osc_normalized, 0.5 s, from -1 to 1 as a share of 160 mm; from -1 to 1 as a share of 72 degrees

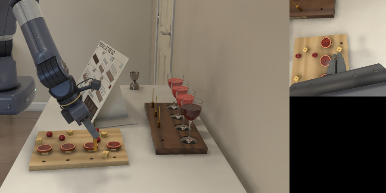R 443 -361 917, 47 15 -87, 32 -95 0, 2. Base. Camera 500 -1331 1348, 9 95 -31, 100 -8 3

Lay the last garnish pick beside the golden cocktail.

[0.692, 0.368, 0.092, 0.000, -0.002, 0.035, 1.00, 0.000, 0.000, 0.000]
